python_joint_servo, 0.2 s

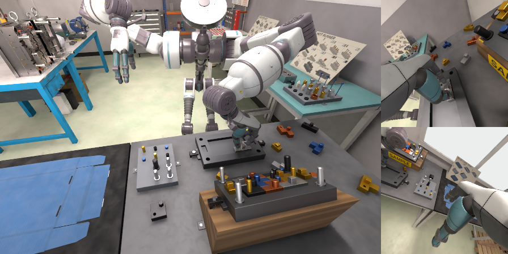R joints 47 117 17 130 102 -66 47, 551 -338 284, 0 0 -100, 100 0 0, 119, tips 21 -14 152, 30 130 154, 6 130 155. L joints 152 20 -122 87 106 -108 164, 772 147 68, -1 4 -100, 32 -95 -4, 11, tips 22 -35 153, 23 -81 155, 9 -51 89. Torso joints 280. Base. Camera 1270 -65 573, -77 -1 -64, 0 100 -1
right.servo_j([0.823, 2.038, 0.289, 2.268, 1.776, -1.151, 0.826])
right.gripper.move(0.119)
right.move_thumb(0.021, -0.014, 0.152)
right.move_index(0.030, 0.130, 0.154)
right.move_middle(0.006, 0.130, 0.155)
left.servo_j([2.650, 0.352, -2.137, 1.513, 1.848, -1.887, 2.856])
left.gripper.move(0.011)
left.move_thumb(0.022, -0.035, 0.153)
left.move_index(0.023, -0.081, 0.155)
left.move_middle(0.009, -0.051, 0.089)
torso.move(0.280)
base.move(0.000, 0.000, 0.000)

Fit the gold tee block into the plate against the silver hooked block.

right.servo_j([0.822, 2.039, 0.290, 2.268, 1.777, -1.151, 0.827])
left.servo_j([2.674, 0.375, -2.133, 1.519, 1.824, -1.899, 2.799])
left.move_thumb(0.021, -0.035, 0.153)
left.move_middle(0.009, -0.053, 0.091)
